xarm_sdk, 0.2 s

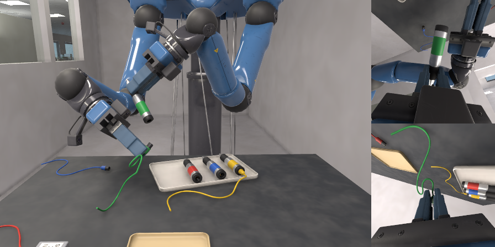R 677 -110 966, 31 75 -58, -89 0 -46, 10. L 541 -152 1078, 9 -73 -68, 88 -26 40, 19. Camera 1213 42 1158, -97 -10 -24, -10 99 -1
right.set_servo_cartesian([677.2, -109.6, 966.3, -141.4, 42.1, -62.2])
right.set_gripper_position(90)
left.set_servo_cartesian([540.6, -152.0, 1078.4, 149.4, 38.2, 53.7])
left.set_gripper_position(171)

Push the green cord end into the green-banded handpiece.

right.set_servo_cartesian([664.3, -103.3, 970.1, -143.2, 57.3, -76.6])
right.set_gripper_position(0)
left.set_servo_cartesian([575.7, -141.9, 1103.3, 167.1, 50.3, 77.2])
left.set_gripper_position(0)
